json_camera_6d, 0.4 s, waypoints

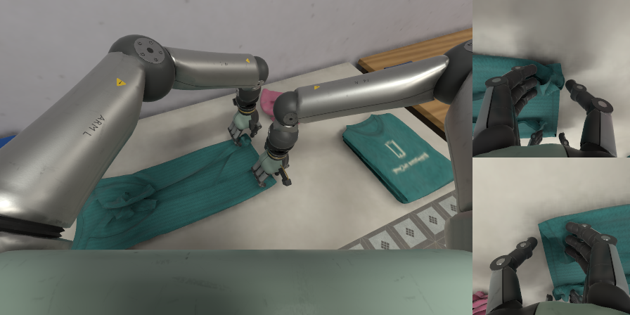R 118 64 689, 0 53 85, -93 32 -20, 46, tips 0 -33 145, 23 32 147, 0 31 147, -23 32 147. L 35 -83 774, 0 53 85, 93 -32 20, 47, tips 0 33 145, 23 -31 147, 0 -31 147, -23 -31 147. Base. Head 0 58. Camera 651, 0 -53 -85
{"right": {"position": [0.118, 0.064, 0.689], "rotation": [0.374, 0.786, -0.493, -0.927, 0.316, -0.200], "gripper": 0.046, "thumb": [0.000, -0.033, 0.145], "index": [0.023, 0.032, 0.147], "middle": [0.000, 0.031, 0.147], "ring": [-0.023, 0.032, 0.147]}, "left": {"position": [0.035, -0.083, 0.774], "rotation": [-0.378, -0.784, 0.493, 0.926, -0.319, 0.202], "gripper": 0.047, "thumb": [0.000, 0.033, 0.145], "index": [0.023, -0.031, 0.147], "middle": [0.000, -0.031, 0.147], "ring": [-0.023, -0.031, 0.147]}, "base": [0.000, 0.000, 0.000], "head": [-0.002, 1.011]}

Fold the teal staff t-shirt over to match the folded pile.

{"right": {"position": [0.115, 0.072, 0.699], "rotation": [0.374, 0.786, -0.492, -0.927, 0.316, -0.200], "gripper": 0.046, "thumb": [0.000, -0.033, 0.145], "index": [0.023, 0.032, 0.147], "middle": [0.000, 0.032, 0.147], "ring": [-0.023, 0.032, 0.147]}, "left": {"position": [0.033, -0.073, 0.789], "rotation": [-0.378, -0.784, 0.492, 0.926, -0.320, 0.203], "gripper": 0.047, "thumb": [0.000, 0.033, 0.145], "index": [0.023, -0.032, 0.147], "middle": [0.000, -0.031, 0.147], "ring": [-0.023, -0.032, 0.147]}, "base": [0.000, 0.000, 0.000], "head": [-0.002, 1.010]}
